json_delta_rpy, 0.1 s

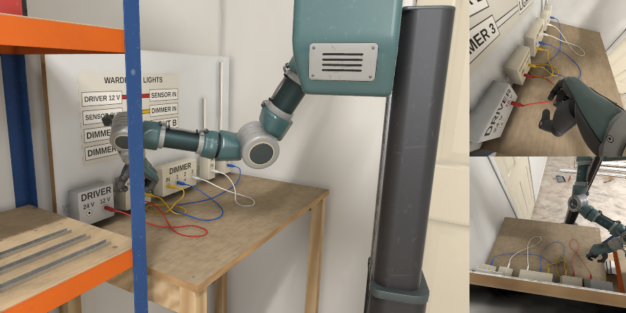R 571 -136 114, 45 -2 -89, -38 -91 -18, 12, tips 17 28 106, 17 66 108, 6 44 74, -10 40 66, -21 39 60. Base. Camera 12 766 442, 28 -94 -21, -96 -29 2

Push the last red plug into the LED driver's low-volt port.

{"arm": {"position": {"x": -0.7, "y": 0.3, "z": 1.0}}}
